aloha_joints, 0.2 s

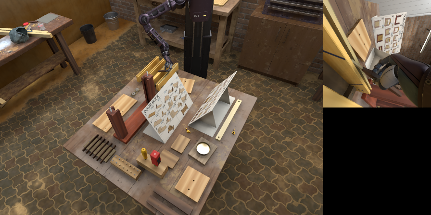R joints 48 70 -111 113 -46 -43 67, 403 -272 117, 60 -36 -71, 58 81 8, 8, tips 8 31 102, 21 49 104, 1 52 105, -8 34 48, -16 30 49. Torso joints 811. Base. Camera 1727 -124 1232, -63 -11 -77, -8 99 -8
[0.845, 1.223, -1.931, 1.977, -0.811, -0.754, 1.177, 0.09, 0.008, 0.031, 0.102, 0.021, 0.049, 0.104, 0.001, 0.052, 0.105, -0.008, 0.034, 0.048, -0.016, 0.030, 0.049, 0.811, 0.000, 0.000, 0.000]

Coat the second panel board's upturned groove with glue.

[0.780, 1.221, -1.944, 2.064, -0.834, -0.862, 1.135, 0.00, 0.015, 0.060, 0.086, 0.017, 0.034, 0.097, 0.004, 0.036, 0.096, -0.008, 0.034, 0.048, -0.016, 0.031, 0.048, 0.811, 0.000, 0.000, 0.000]
